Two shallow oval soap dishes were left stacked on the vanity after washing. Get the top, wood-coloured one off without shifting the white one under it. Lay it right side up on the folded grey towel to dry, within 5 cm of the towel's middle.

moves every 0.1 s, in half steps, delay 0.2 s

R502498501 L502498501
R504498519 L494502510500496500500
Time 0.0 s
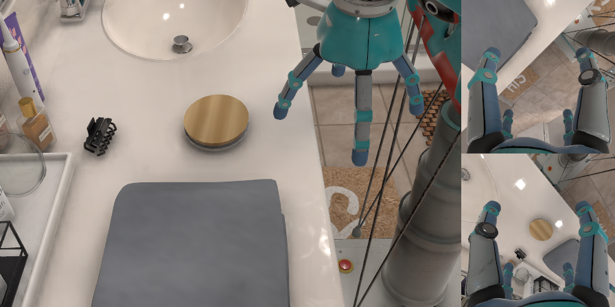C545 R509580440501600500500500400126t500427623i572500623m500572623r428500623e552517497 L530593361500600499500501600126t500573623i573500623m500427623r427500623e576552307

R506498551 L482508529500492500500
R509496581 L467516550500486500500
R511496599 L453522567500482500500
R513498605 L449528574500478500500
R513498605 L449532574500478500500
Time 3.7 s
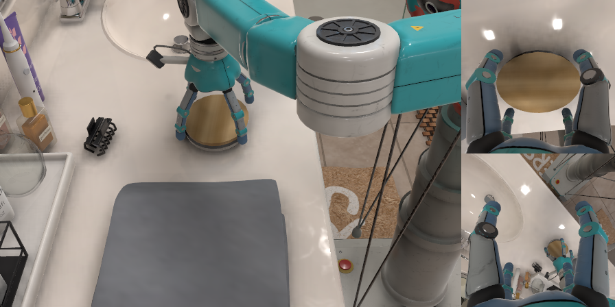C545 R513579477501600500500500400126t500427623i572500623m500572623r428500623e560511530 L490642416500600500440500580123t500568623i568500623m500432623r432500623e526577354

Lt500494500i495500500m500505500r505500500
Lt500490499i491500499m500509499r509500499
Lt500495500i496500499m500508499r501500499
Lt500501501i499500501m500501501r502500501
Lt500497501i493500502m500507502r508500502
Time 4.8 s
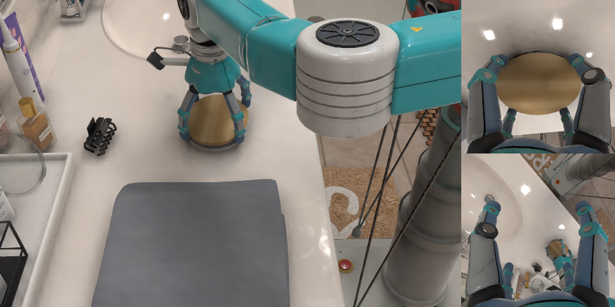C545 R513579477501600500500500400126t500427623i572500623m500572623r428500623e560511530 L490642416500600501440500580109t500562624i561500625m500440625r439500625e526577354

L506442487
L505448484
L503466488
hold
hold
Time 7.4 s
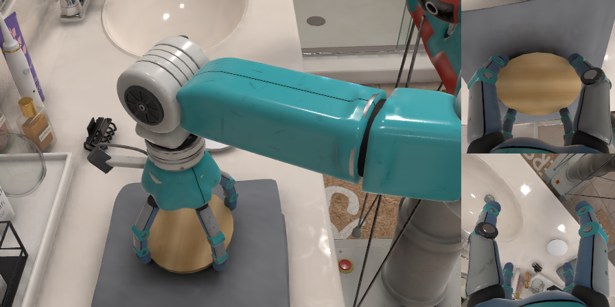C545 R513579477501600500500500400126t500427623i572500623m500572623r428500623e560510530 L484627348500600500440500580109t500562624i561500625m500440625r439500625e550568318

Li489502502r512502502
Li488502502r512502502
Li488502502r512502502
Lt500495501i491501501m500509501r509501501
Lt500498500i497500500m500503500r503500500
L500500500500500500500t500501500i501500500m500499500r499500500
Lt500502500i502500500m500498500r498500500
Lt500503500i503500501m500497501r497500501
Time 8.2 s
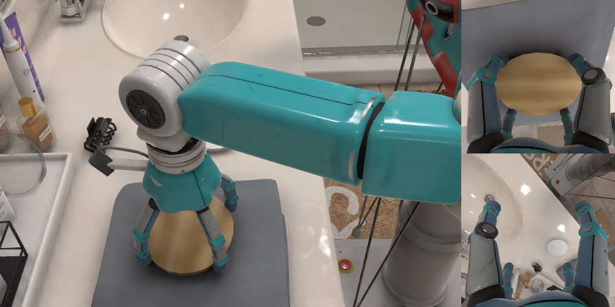C545 R513579477501600500500500400126t500427623i572500623m500572623r428500623e560510530 L484628348500600500440500580111t500563624i562500624m500439624r438500624e550569318

Lt500503500
L503496499t500503500i501500500m500499500r499500500
Li501500499m500499499r499500499
Lt500504499i505500499m500495499r495500499
L502490501t500505499i507500499m500493499r493500499
L502478501i506500499m500494499
L506456501
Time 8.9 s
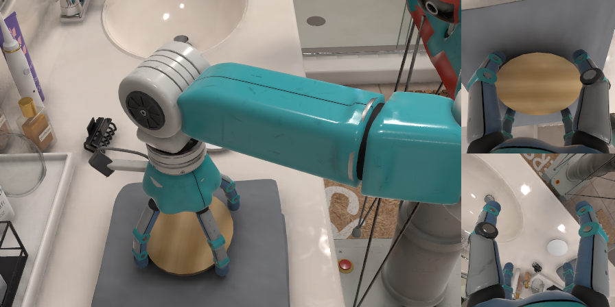C545 R513579477501600500500500400126t500427623i572500623m500572623r428500623e560510530 L484628348500600500440500580124t500570624i568500624m500433624r432500624e550569318

L515436502m500498500r499500500
L534422507i501500500
L549416512
L561426515
L566444515
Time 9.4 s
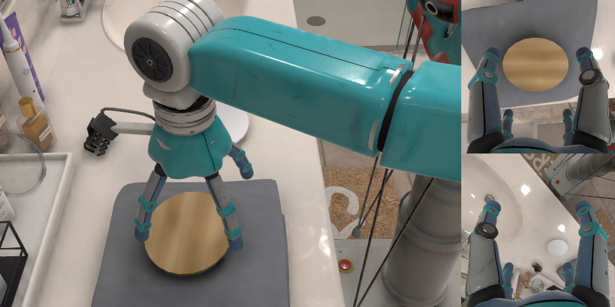C545 R513579477501600500500500400126t500427623i572500623m500572623r428500623e560510530 L490611350500600500440500580126t500573623i573500623m500427623r428500623e554561316

L554462512
L539476510
L520488505
L506494501
hold
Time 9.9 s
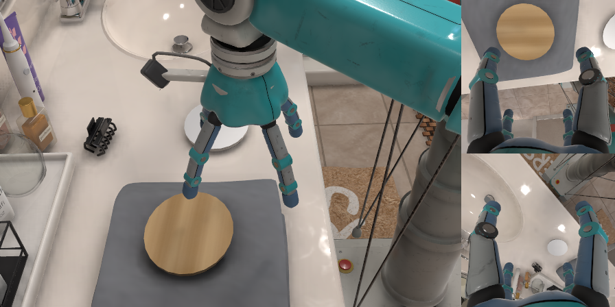C545 R513579477501600500500500400126t500427623i572500623m500572623r428500623e560510530 L502602353500600500440500580126t500573623i573500623m500427623r428500623e561557312

hold
hold
hold
hold
hold
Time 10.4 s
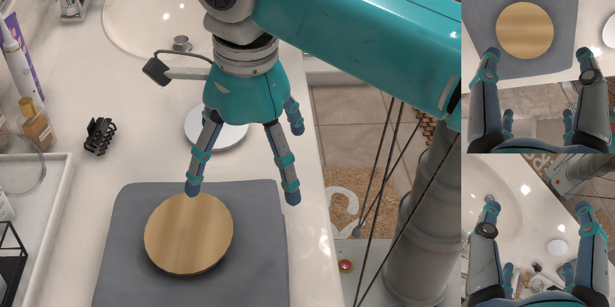C545 R513579477501600500500500400126t500427623i572500623m500572623r428500623e560510530 L502602353500600500439500580126t500573623i573500623m500427623r428500623e562557312

hold
hold
hold
hold
hold
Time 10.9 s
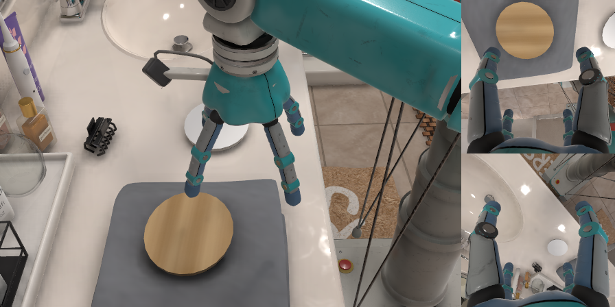C545 R513579477501600500500500400126t500427623i572500623m500572623r428500623e560510530 L502602353500600500439500580126t500573623i573500623m500427623r428500623e562557312

done
